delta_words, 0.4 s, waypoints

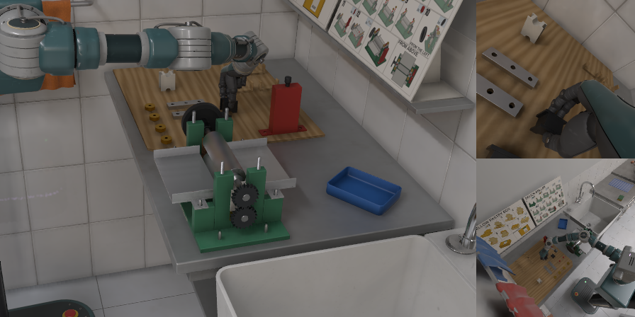R 20 840 1739, -1 100 -1, -31 0 95, 24, tips 15 27 124, 24 66 126, 6 66 125, -10 43 56, -22 42 51. Base. Camera 1739, 3 51 86, 100 -6 0

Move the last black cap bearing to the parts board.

R right 1 down 6 near 1 tipaway 0 close 15t502517495i499491498m500493497r500499500l500500500 B500500500
